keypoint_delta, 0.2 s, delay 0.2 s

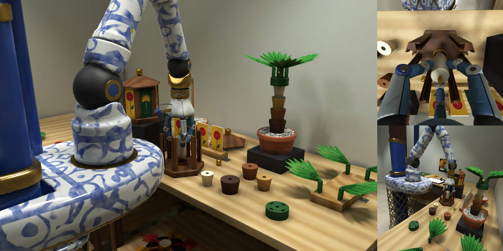R -32 389 1111, 0 100 -1, -21 1 98, 28, tips 0 -22 146, 19 11 146, -18 11 146. Base. Camera 1247, -1 29 96, 100 2 0

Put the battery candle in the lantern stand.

R499510499497501516503500487t500515493i479488489m521490489 B500500500
